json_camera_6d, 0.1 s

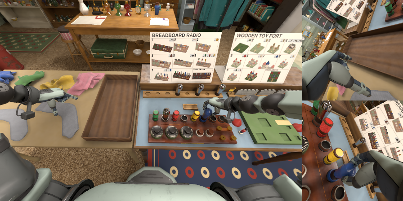R 307 58 609, -1 61 80, -49 -70 52, 31, tips 13 17 104, 20 62 105, 6 60 105, -8 36 47. L -374 22 505, 0 59 81, -52 69 -51, 61, tips 12 11 103, 13 -89 104, 5 -36 62, -9 -34 55. Base. Camera 1397, 1 -59 -80
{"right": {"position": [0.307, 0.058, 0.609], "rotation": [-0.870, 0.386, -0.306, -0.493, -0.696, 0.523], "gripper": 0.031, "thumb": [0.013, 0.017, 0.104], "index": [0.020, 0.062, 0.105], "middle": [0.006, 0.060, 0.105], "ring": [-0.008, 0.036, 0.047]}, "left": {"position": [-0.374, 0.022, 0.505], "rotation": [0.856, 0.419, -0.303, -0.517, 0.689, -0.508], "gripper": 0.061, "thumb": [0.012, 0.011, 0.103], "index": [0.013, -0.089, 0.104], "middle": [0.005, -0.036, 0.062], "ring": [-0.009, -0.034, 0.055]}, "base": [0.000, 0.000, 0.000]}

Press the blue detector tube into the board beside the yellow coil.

{"right": {"position": [0.308, 0.061, 0.612], "rotation": [-0.870, 0.386, -0.306, -0.493, -0.695, 0.524], "gripper": 0.015, "thumb": [0.018, 0.059, 0.084], "index": [0.017, 0.038, 0.097], "middle": [0.004, 0.038, 0.096], "ring": [-0.008, 0.035, 0.047]}, "left": {"position": [-0.374, 0.022, 0.505], "rotation": [0.856, 0.419, -0.303, -0.517, 0.689, -0.508], "gripper": 0.061, "thumb": [0.012, 0.011, 0.103], "index": [0.013, -0.090, 0.104], "middle": [0.005, -0.036, 0.062], "ring": [-0.009, -0.034, 0.055]}, "base": [0.000, 0.000, 0.000]}
